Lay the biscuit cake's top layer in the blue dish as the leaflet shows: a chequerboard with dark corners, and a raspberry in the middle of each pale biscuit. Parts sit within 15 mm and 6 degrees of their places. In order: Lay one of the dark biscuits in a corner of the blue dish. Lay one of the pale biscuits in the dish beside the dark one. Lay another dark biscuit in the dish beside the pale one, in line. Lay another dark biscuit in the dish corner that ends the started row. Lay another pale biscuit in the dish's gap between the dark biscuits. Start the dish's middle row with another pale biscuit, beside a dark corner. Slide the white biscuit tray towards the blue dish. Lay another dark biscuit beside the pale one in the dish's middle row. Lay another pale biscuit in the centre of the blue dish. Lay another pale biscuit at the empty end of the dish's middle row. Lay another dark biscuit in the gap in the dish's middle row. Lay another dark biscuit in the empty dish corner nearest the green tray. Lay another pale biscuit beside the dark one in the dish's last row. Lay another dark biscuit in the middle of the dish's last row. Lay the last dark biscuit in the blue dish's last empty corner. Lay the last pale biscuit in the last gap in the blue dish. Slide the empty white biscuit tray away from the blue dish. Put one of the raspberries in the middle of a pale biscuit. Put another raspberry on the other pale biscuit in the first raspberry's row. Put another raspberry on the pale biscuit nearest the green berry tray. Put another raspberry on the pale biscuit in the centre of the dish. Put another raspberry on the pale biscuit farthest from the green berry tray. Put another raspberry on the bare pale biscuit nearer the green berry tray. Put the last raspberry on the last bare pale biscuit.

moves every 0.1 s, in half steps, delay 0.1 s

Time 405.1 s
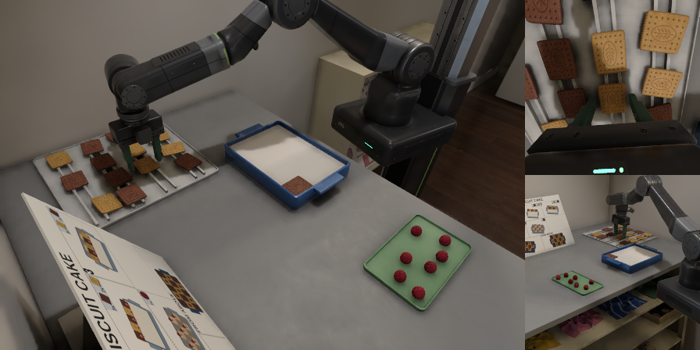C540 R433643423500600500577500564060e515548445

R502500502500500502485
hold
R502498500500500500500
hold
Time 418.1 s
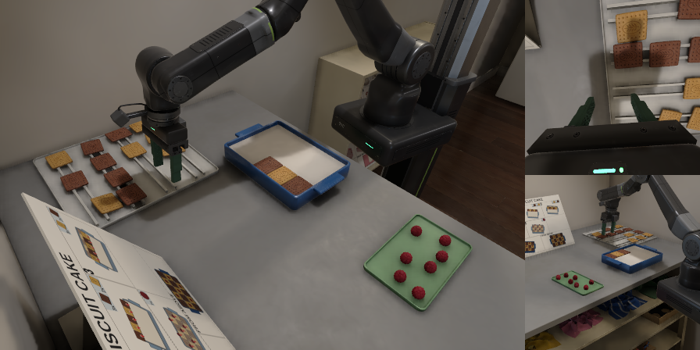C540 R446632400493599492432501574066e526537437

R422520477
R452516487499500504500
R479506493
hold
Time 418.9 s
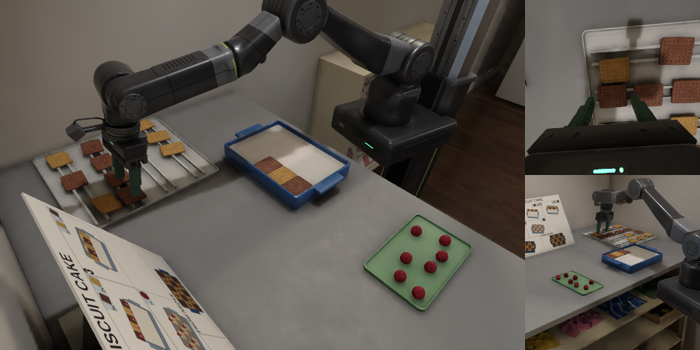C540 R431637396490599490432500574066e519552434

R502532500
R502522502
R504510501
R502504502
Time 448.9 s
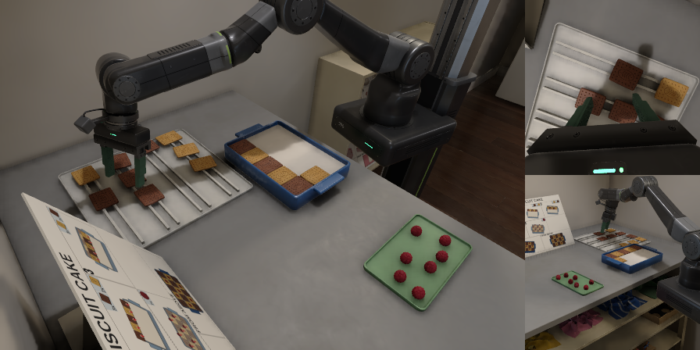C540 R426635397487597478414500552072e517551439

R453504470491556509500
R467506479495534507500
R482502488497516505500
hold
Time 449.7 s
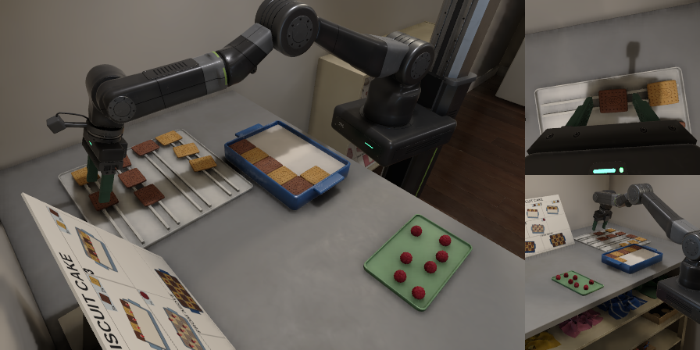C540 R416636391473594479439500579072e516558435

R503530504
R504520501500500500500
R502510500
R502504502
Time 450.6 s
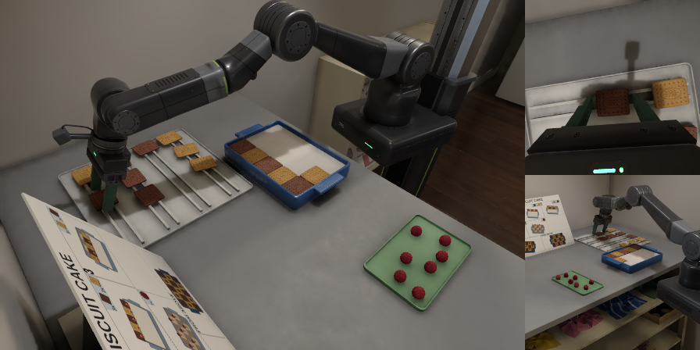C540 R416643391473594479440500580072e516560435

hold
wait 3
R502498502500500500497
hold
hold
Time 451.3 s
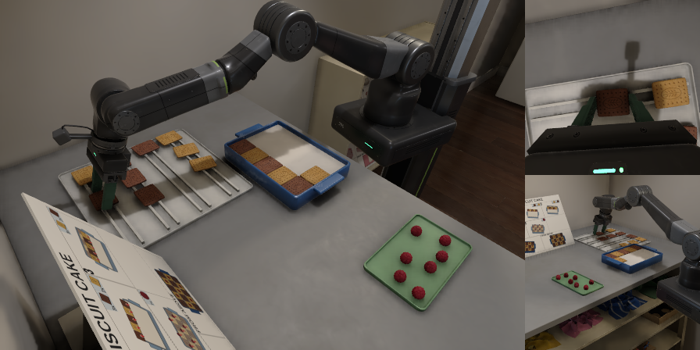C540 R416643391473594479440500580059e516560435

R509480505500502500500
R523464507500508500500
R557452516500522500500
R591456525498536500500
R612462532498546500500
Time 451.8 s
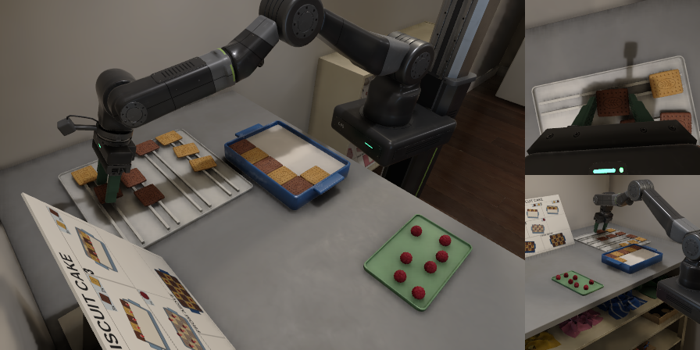C540 R424636393471594482449500586059e524542436

R622472533498550498500
R624482534497552496500
R627486536498554498500
R627490536500556498500
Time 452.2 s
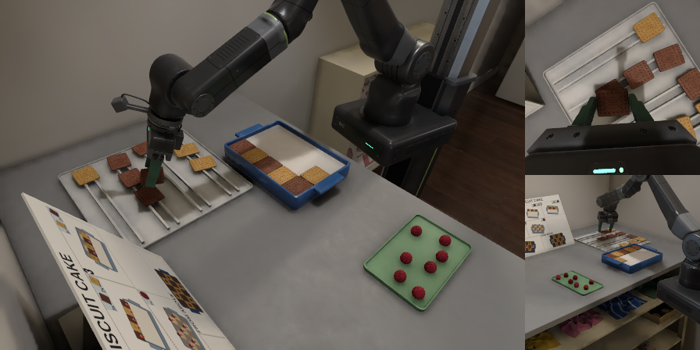C540 R450630400466594492484503599059e541520438

R627490536498554498500
R627494536498554498500
R629496536498554500500
R629498536498552500500
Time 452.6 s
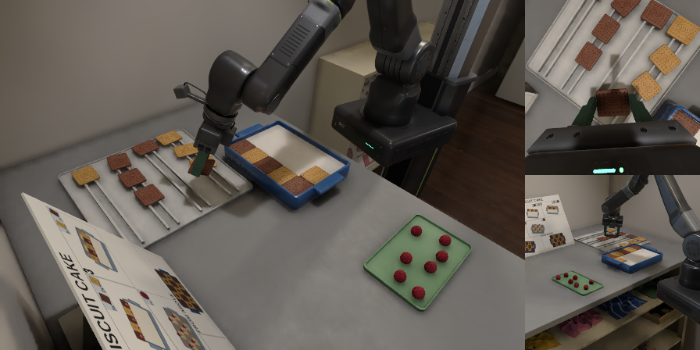C540 R477628408466594504524505597059e556508440

R629500536498550500500
R627504536498548500500
R627506536498546500500
R624508534498542498500
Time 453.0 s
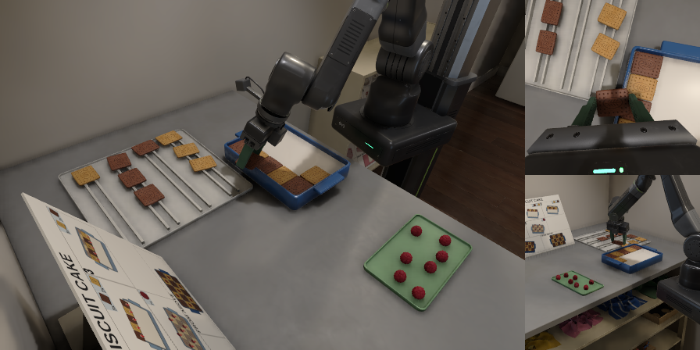C540 R501629415467594513553507584059e566502441

R618510531500536498500
R591510525500524500500
R559510518500512500500
R529506508500506498500
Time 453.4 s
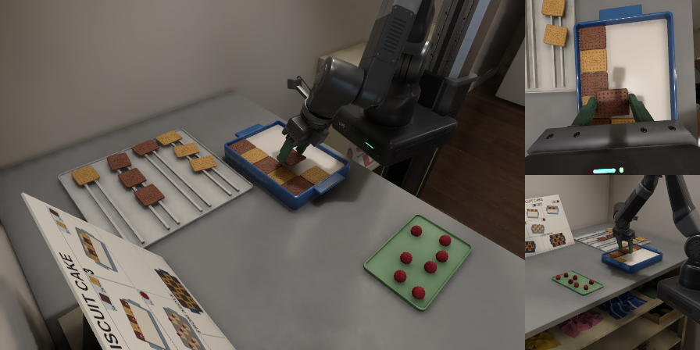C540 R526631421471593520573508568059e578498442

R510502503
hold
hold
hold
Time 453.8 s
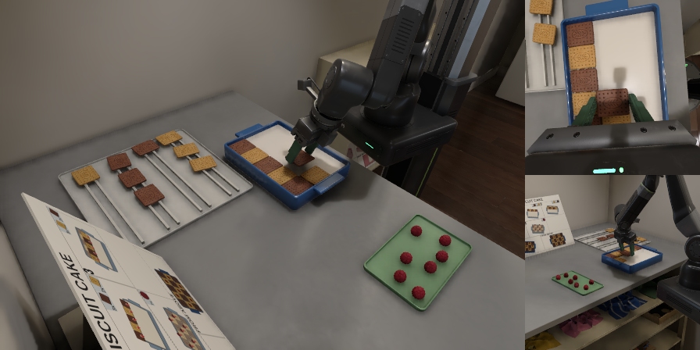C540 R529631422472594521575508566059e579498442

R502510502
R504522501500498500500
R502524500
R502518500
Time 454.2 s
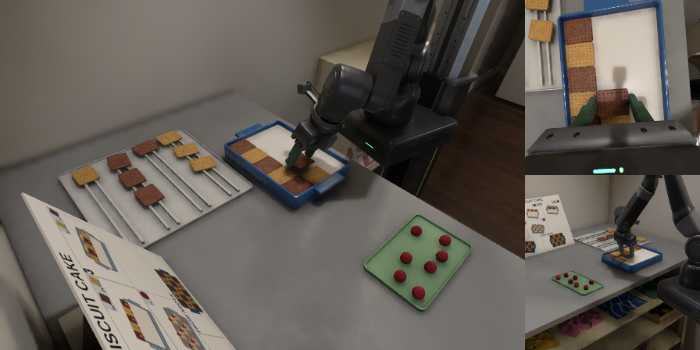C540 R529635422472594521574507567059e577500439

hold
R500502502
hold
hold
R502498502500500500506
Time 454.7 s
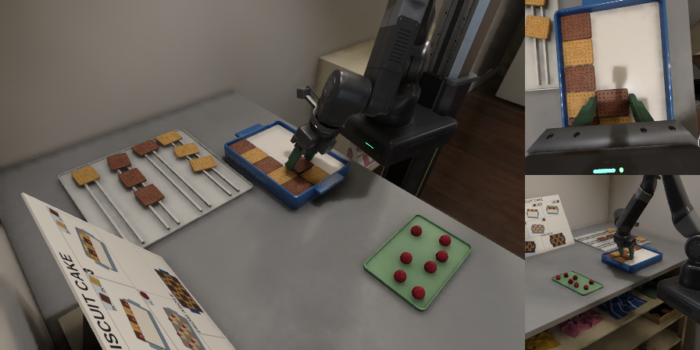C540 R529636422472594521574507567059e576500438

hold
hold
hold
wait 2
R496480503
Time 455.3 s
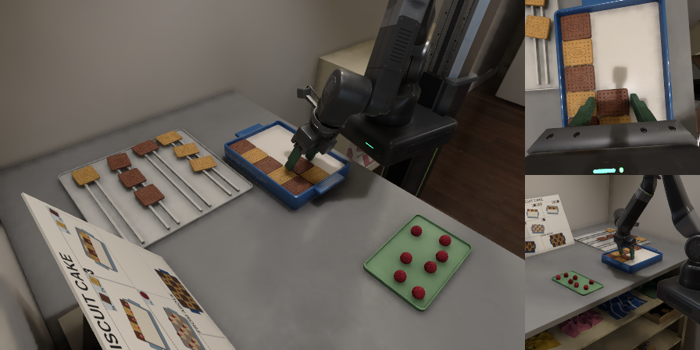C540 R529636422472594521574507567065e577500438

R484462500500496500507
R443460498502480502500
R400470494505466503500
R374482492505456503500
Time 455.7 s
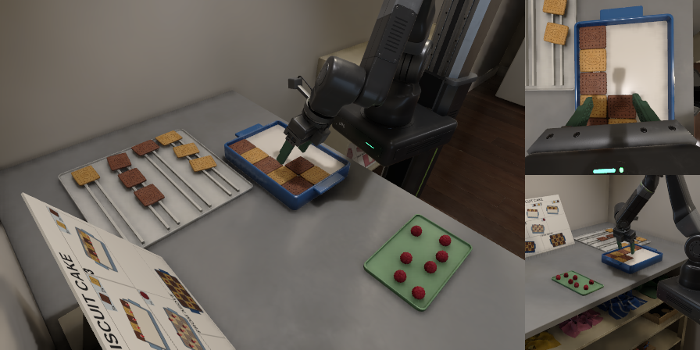C540 R518629421469593518564507576072e574498443

R367490491505450505500
R365494491507448507500
R365496491505448507500
R365500491503448508500
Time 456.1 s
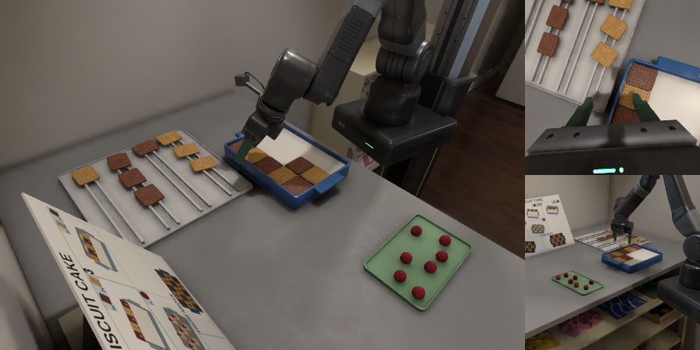C540 R489628418461592509532505595072e561503444

R367502491503448508500
R367502489503448508500
R367504487501450508500
R369506489501450508500
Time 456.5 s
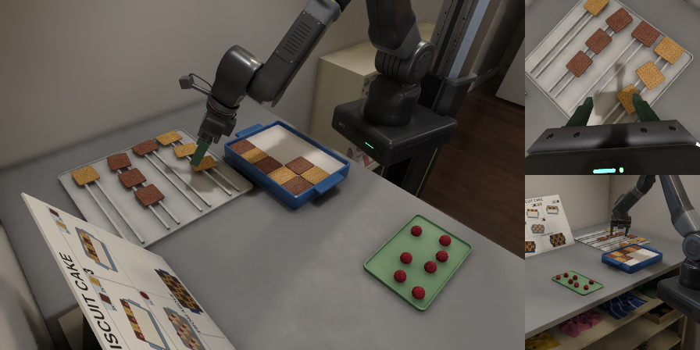C540 R464628416456590496499503600072e550509445

R369508489501452510500
R369508489499452508500
R371508489499454508500
R373510488499456508500
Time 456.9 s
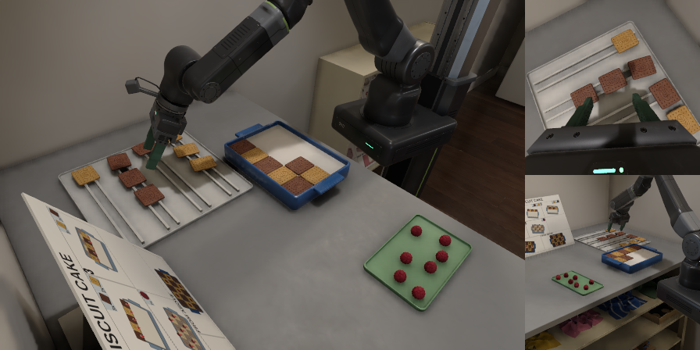C540 R435630414456588481464502593072e534521446

R375512488499458506500
R379516489499462506500
R387516490497470507500
R414514492499480504500
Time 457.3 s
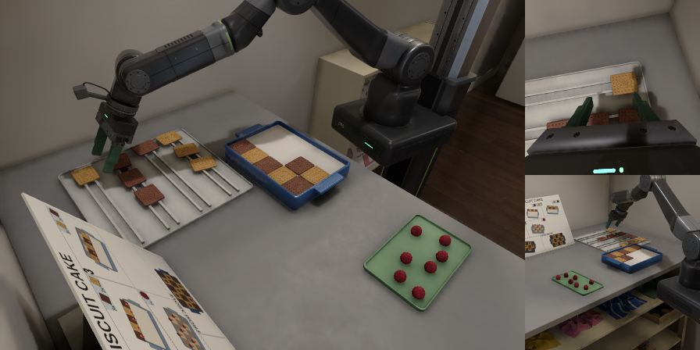C540 R405634411460585467437500577072e513548449

R445510496498490502500
R475504498
R494500499
hold
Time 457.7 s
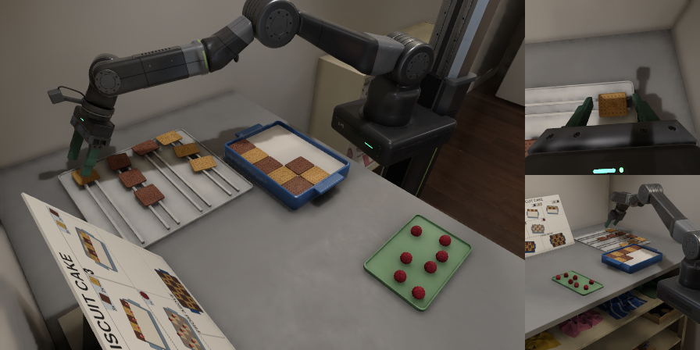C540 R398636411461585464433500574072e509559450

hold
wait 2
R504498499
hold
hold
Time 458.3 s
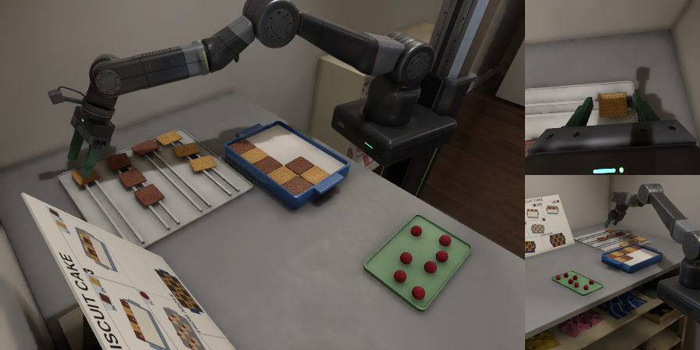C540 R398636410461585464433500575072e509559450

R502498500
hold
R502500500
R504512501505500495500
R507526503509500491500
R506528501507500493500
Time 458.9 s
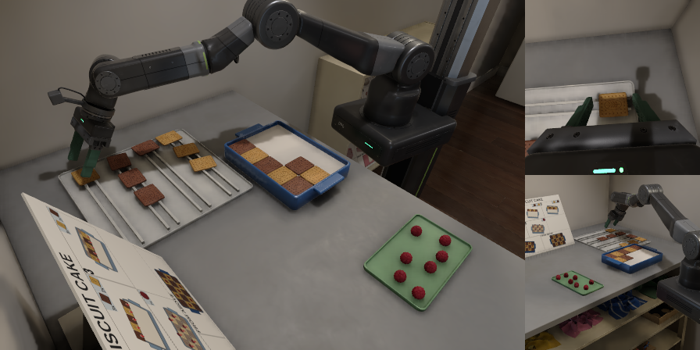C540 R398637410462586466433500575072e508561449

R504520501504500497500
R502510502
R502506502
hold
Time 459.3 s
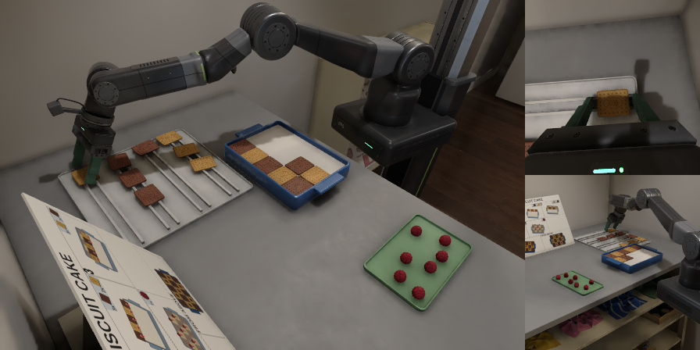C540 R398642411465588469433500574072e507566448

hold
R502496500500500500485
hold
hold
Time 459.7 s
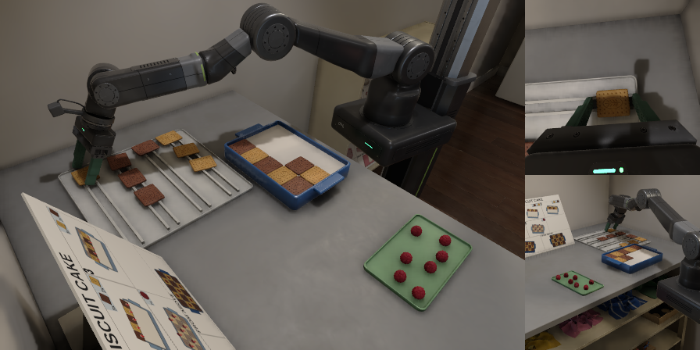C540 R398642411465588469433500575072e507566448

hold
hold
hold
R508480501500502500497
R519464503500506500500
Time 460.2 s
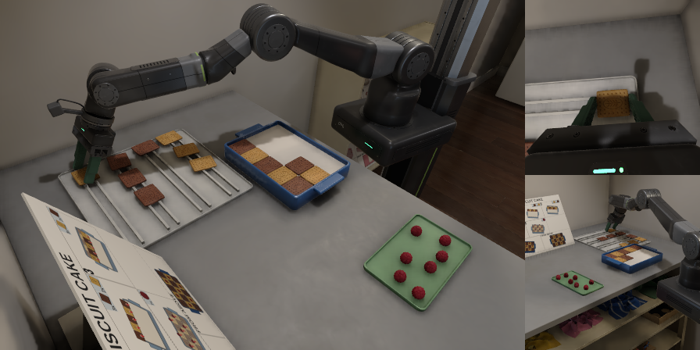C540 R398642411465588469433500575059e508564448

R546452507500516500500
R572454512500526498500
R595458514498536498500
R610468518498546498500
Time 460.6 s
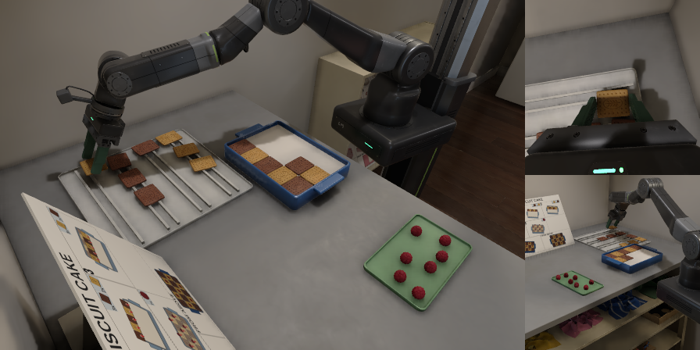C540 R409633412461588473445501583059e518541448

R620476521500550498500
R624482520500550498500
R625486522498552498500
R623490522498552498500
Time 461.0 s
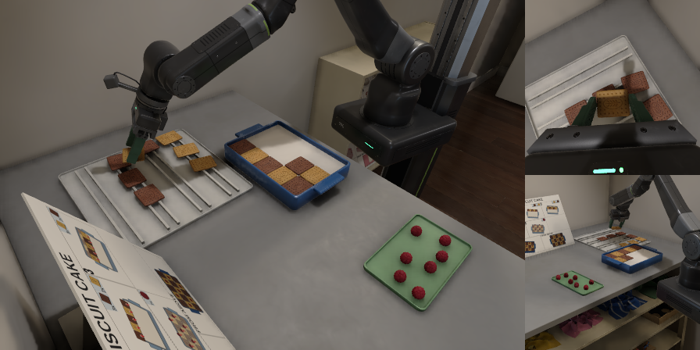C540 R435628417454588488479503598059e535520447

R623492522498552500500
R625496522498552500500
R627498522498550498500
R625498524498550498500
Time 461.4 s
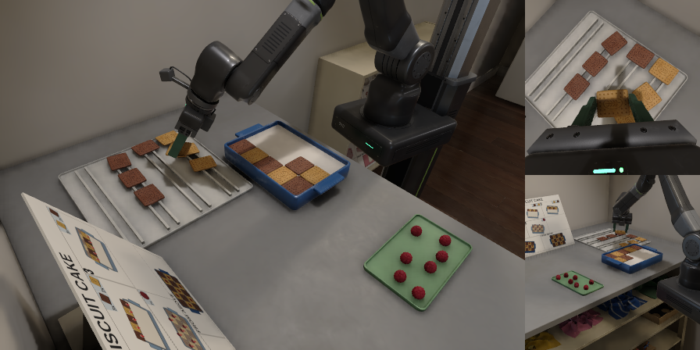C540 R461626421453588504516505599059e549509446

R625500524498550500500
R627502522498548500500
R627506522498546500500
R627508522498546500500
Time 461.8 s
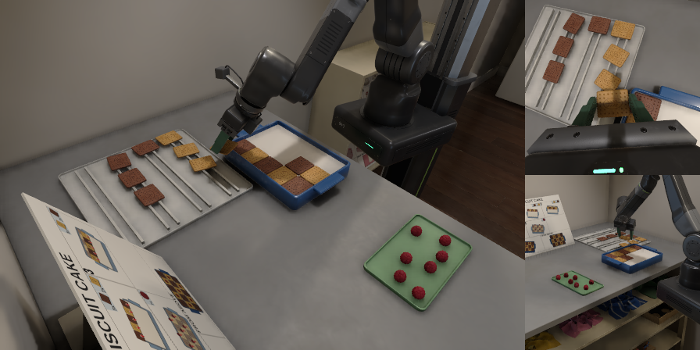C540 R485626426456588517546506589059e559504446

R625512522498542500500
R620514521500536500500
R598516518500526498500
R566514510500514498500
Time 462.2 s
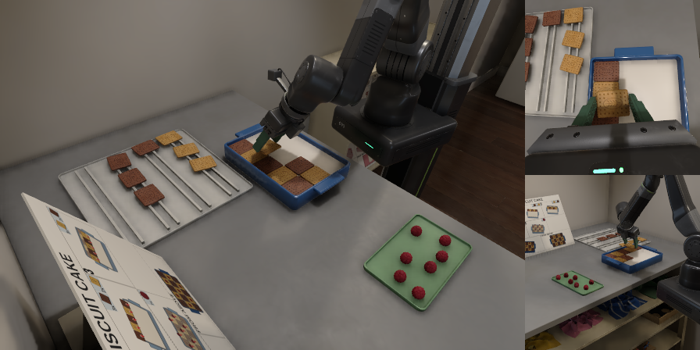C540 R514629430462588529571508570059e572499443

R535510507
hold
R502500502500502500500
hold
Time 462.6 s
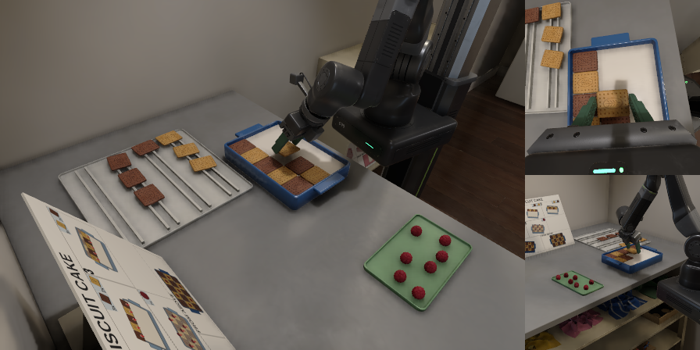C540 R520631431463588530574508567059e574499442

hold
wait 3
R498500502
hold
hold
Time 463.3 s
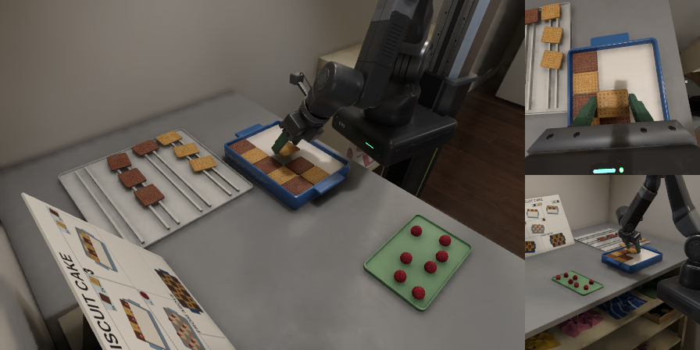C540 R520631431463588531574508567059e574499442

R502500502
R502510502
R504522501
R504524499
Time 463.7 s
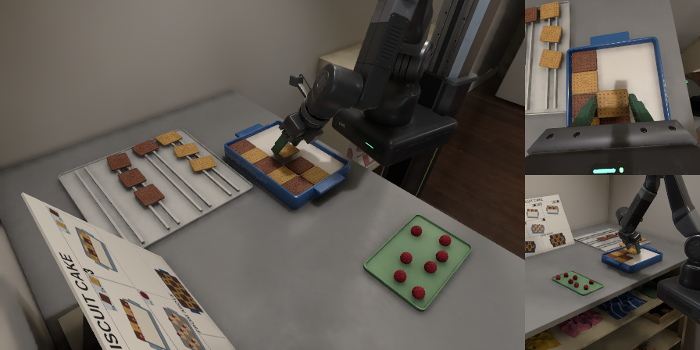C540 R520633431463588531574508566059e573501440

R502518500500498498500
R502510502
hold
hold
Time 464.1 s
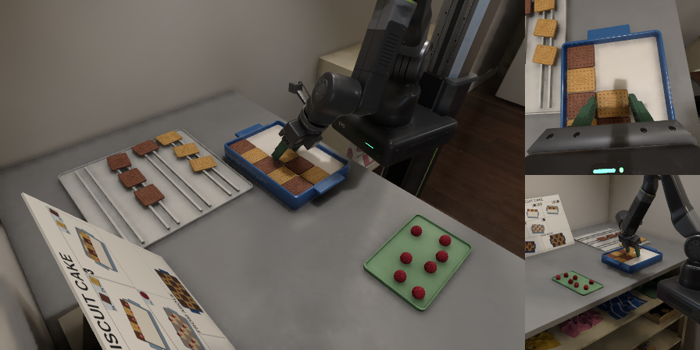C540 R521636431464588531574507567059e571502438

hold
R500498502500500500506
hold
hold
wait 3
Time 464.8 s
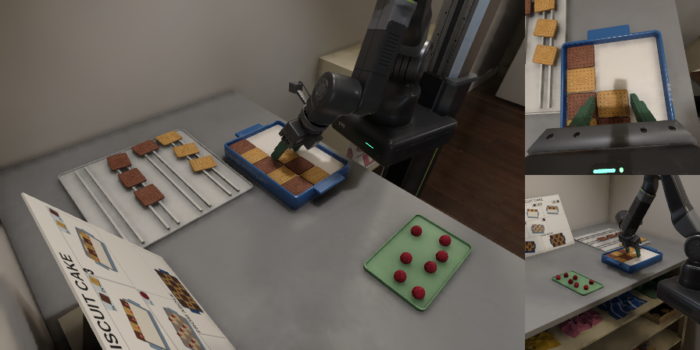C540 R521636431464588531574507567065e571502438

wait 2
R498482502
R486464504498502498507
R451462509491506493500
R413474515486510486500
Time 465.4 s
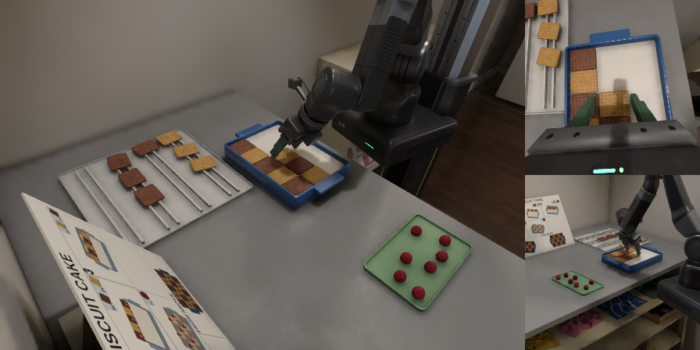C540 R518631432465589530575507566065e571499444

R390486520483512480500
R384496521481512479500
R384502519479512481500
R385506517481512483500
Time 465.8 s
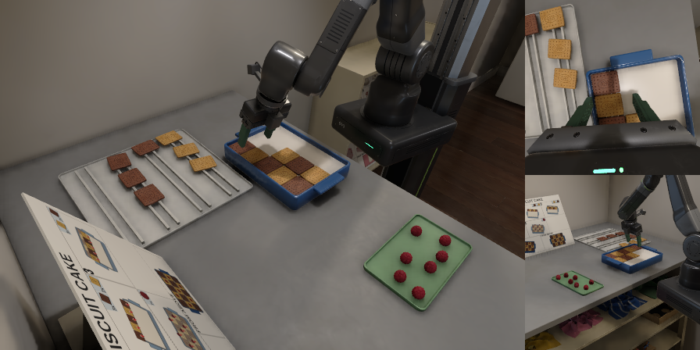C540 R495629435481596519581504558072e556503450

R385510517481512483500
R386514519482512485500
R389520518482510486500
R399524517484508488500
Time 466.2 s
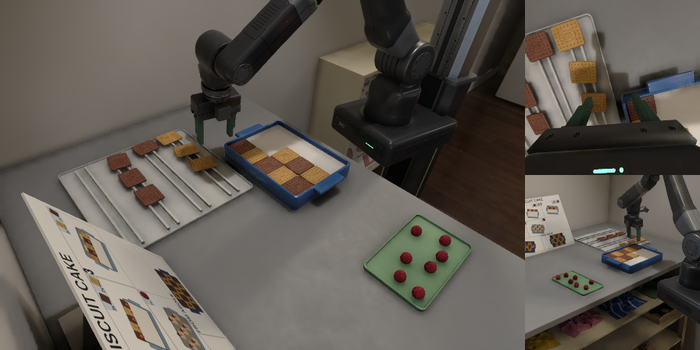C540 R470632439495600507586501550072e538514454

R425524513489506494500
R453518509
R480508503498502500500
hold
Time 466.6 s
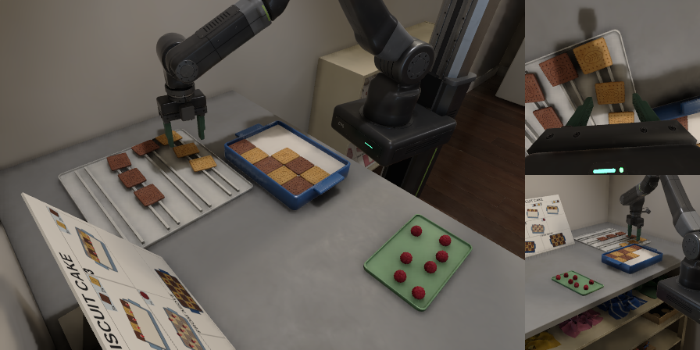C540 R456637441500600500588500547072e529522455

hold
hold
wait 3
R504498499
hold
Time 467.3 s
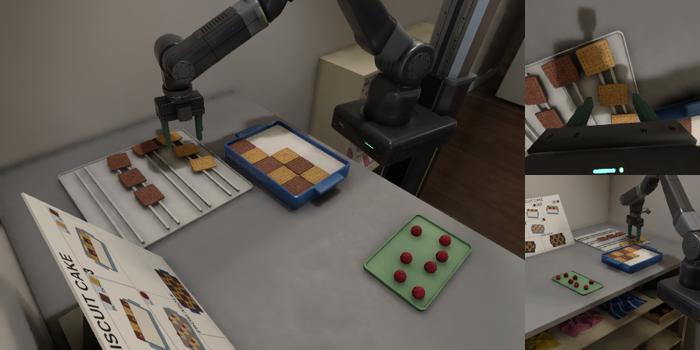C540 R455637441500600500588500547072e528523455

hold
hold
R502514500
R504528497
R504528497
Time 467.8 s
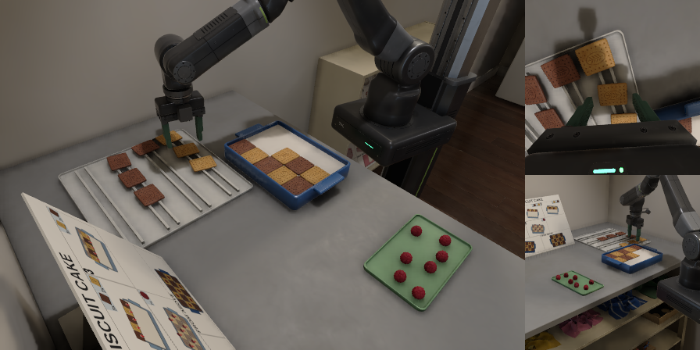C540 R455639441500600500588500547072e527524454

R502518500
R502510500
R502506500
hold
